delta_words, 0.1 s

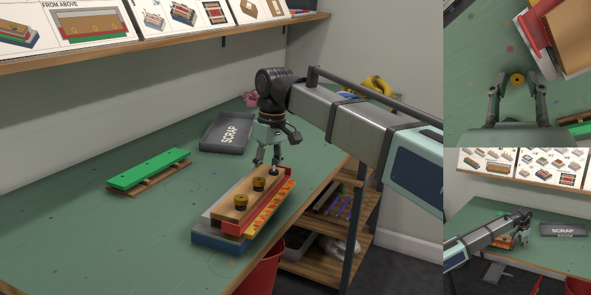R 129 450 1005, 0 100 0, -84 0 -54, 40. Base. Camera 469, 1 36 93, 100 -3 0

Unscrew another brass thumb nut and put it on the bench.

R right 2 up 5 away 2 tipnear 3 tipleft 5 B500500500
